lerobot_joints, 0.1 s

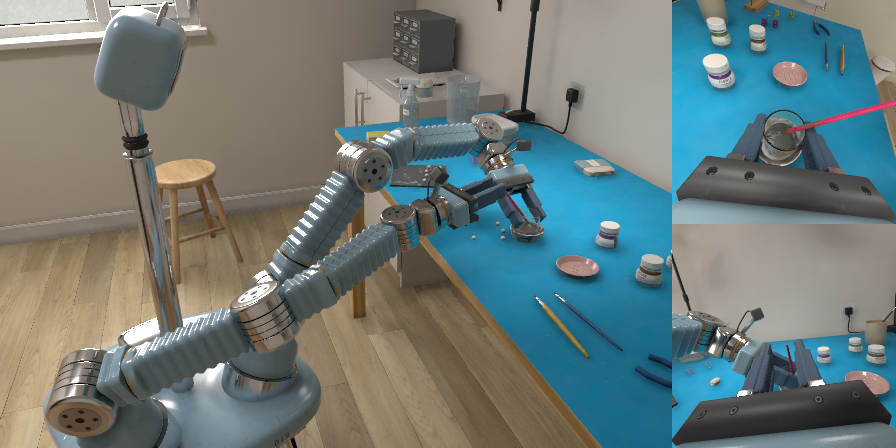R joints -53 83 66 44 19 -19 90, 314 591 139, 26 95 17, 96 -27 2, 30. L joints 74 16 -2 60 51 89 83, 345 687 49, 78 -25 -57, -30 -95 0, 51. Torso joints 237. Camera 961 -365 634, -69 57 -45, 65 76 -3
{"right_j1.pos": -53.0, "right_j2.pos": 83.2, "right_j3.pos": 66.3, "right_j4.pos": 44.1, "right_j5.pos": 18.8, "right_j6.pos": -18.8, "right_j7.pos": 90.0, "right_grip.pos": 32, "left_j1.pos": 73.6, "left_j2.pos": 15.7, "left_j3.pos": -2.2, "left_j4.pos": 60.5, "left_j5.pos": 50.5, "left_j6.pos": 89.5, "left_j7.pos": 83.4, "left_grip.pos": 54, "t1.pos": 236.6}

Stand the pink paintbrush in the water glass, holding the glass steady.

{"right_j1.pos": -43.1, "right_j2.pos": 79.1, "right_j3.pos": 69.8, "right_j4.pos": 65.0, "right_j5.pos": 14.9, "right_j6.pos": -29.0, "right_j7.pos": 93.2, "right_grip.pos": 32, "left_j1.pos": 73.7, "left_j2.pos": 15.7, "left_j3.pos": -2.2, "left_j4.pos": 60.5, "left_j5.pos": 50.5, "left_j6.pos": 89.4, "left_j7.pos": 83.4, "left_grip.pos": 45, "t1.pos": 236.7}
